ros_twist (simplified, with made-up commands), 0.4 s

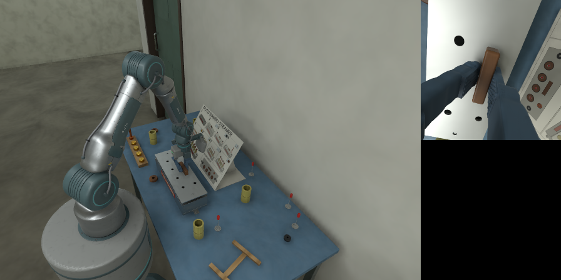R 445 235 105, 0 0 -100, 100 -1 0, 17. Base. Camera 87 -681 1009, 38 70 -60, 88 -47 1

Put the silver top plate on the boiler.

twist: {linear: {x: 0.001, y: 0.000, z: -0.011}, angular: {x: 0.00, y: 0.00, z: 0.00}}
gripper: {position: 0.000}
cmd_vel: {linear: {x: 0.000, y: 0.000}, angular: {z: 0.000}}
